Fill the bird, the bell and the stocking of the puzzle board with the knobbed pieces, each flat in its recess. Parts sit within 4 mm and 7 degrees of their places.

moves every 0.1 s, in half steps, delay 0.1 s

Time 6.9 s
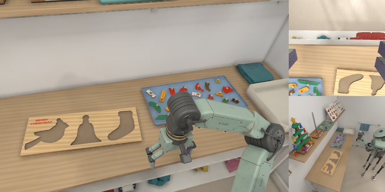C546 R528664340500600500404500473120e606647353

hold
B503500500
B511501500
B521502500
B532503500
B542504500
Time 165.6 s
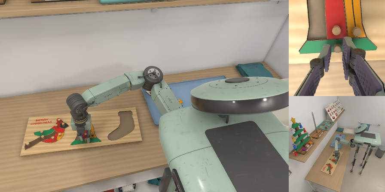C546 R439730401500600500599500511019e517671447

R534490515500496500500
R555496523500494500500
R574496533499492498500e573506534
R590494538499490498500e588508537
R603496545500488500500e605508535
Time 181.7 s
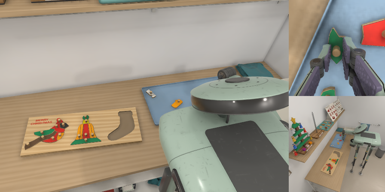C546 R614736465500600500431500573019e649685382

R500502500
hold
R500502500500500500491
R500502500500500500491
R500502500500500500491
R500502500500500500493
hold
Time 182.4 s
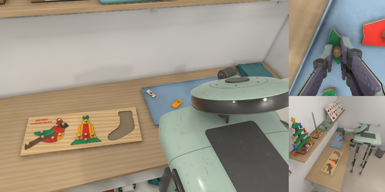C546 R614736465500600500431500573011e649685382

hold
R500500500
R500486500
R499468498
R496460498500498500500
R490462498
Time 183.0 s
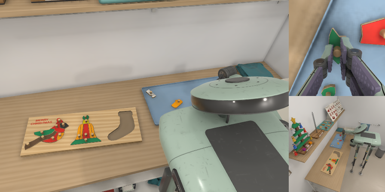C546 R614731465500600500431500572011e648682382

R474470491500498500500
R454480484500496500500
R428486476500494500500
R406490469498492501500
R390494463498492501500
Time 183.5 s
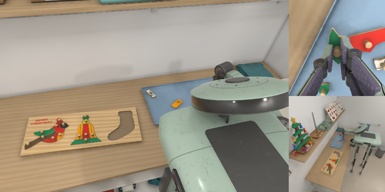C546 R601726461500600501428500570011e647678384

R381494458498492501500
R378496458498490501500e482464546
R375496458498490501500e475462559
R377496457500490503500e467466569
R374498457500490503500e462478587
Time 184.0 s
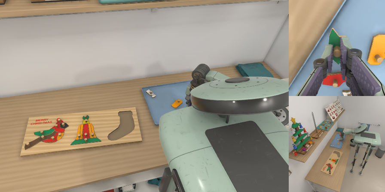C546 R569724450501600500423501563011e641669398

R374500457500490503500e452494606
R375502458498490501500e439498618
R376502460498490501500e423498621
R374502457500490503500e403510628
R377504457500490503500e390512621
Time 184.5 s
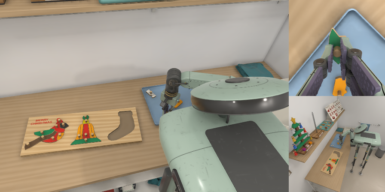C546 R535724438501600500417501556011e622667430

R374506457500490503500e372516615
R376508460500490503500e367502591
R388508463500492503500e371512574
R406508469500494503500e387518557
R426510477498494501500e411510536
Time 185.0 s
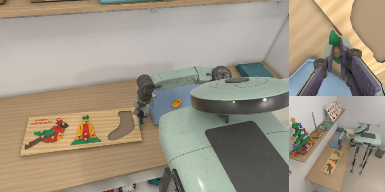C546 R504726427500600500412500548011e588669453

R449510484e441500518
R471508491501498502500
R489506496
R497502500
hold
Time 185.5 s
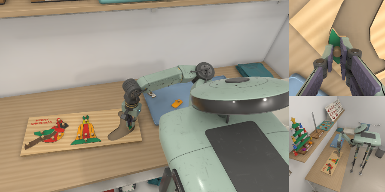C546 R494728424500600500411500546011e579669456

hold
hold
R500504500500502500500
R500508500500504500500
R500512500500506500500
R500512500500506500500
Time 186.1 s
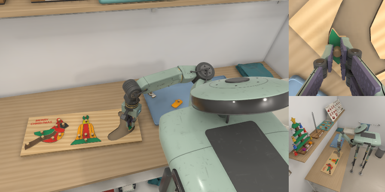C546 R494730424500600500413500548011e579669456

R500512500500506500500
R500510500
R500510500
R500512500
R500512500
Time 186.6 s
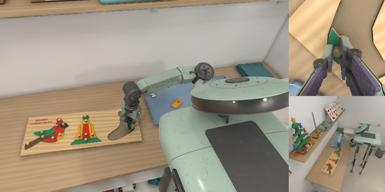C546 R494733424500600500414500551011e578670456

R500510500
R503508500
R504506499
hold
hold
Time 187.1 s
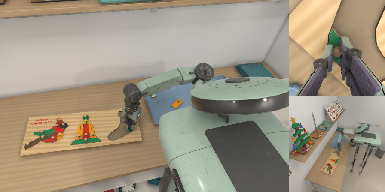C546 R495735424500600500414500551011e579671456

R500500500500500500510
R500500500500500500508
hold
hold
hold
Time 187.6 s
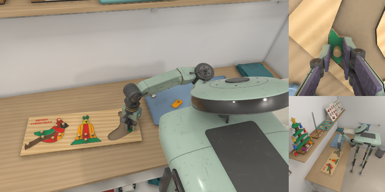C546 R495735424500600500414500551019e579671456

R500486500
R500468500
R504466502
R508476503
R522486510
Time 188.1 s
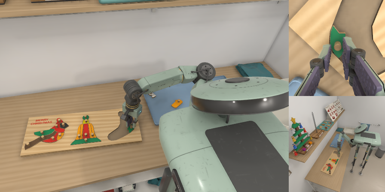C546 R496729424500600500414500551019e580669455

R539492517
R562496525500502500500
R582496532
R598494539499502498500
R608494544499504498500
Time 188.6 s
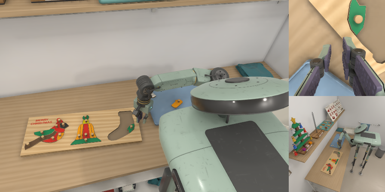C546 R514727431500600500414500552019e602674449

R612496545
R609496545502504499500e605534423
R612498545e601508403
R612498545500502497500e587496396
R612498545499504498500e575490391
